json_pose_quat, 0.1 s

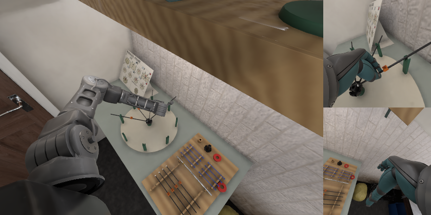R 361 -49 1301, 0 0 -100, 100 0 0, 96, tips 15 -12 123, 21 106 124, 4 106 125, -13 107 122. L 403 614 875, 28 9 -96, 30 -96 0, 0, tips 15 -39 124, 23 -54 125, 6 -54 125, -10 -43 56. Base. Camera 190 70 1640, 25 58 -78, 92 -40 0
{"right": {"position": [0.361, -0.049, 1.301], "rotation": [0.000, -0.707, -0.707, 0.000], "gripper": 0.096, "thumb": [0.015, -0.012, 0.123], "index": [0.021, 0.106, 0.124], "middle": [0.004, 0.106, 0.125], "ring": [-0.013, 0.107, 0.122]}, "left": {"position": [0.403, 0.614, 0.875], "rotation": [0.023, -0.978, -0.148, -0.145], "gripper": 0.000, "thumb": [0.015, -0.039, 0.124], "index": [0.023, -0.054, 0.125], "middle": [0.006, -0.054, 0.125], "ring": [-0.010, -0.043, 0.056]}, "base": [0.000, 0.000, 0.000]}

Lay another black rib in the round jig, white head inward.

{"left": {"position": [0.403, 0.614, 0.867], "thumb": [0.015, -0.047, 0.122], "index": [0.022, -0.049, 0.123], "middle": [0.006, -0.050, 0.123]}}
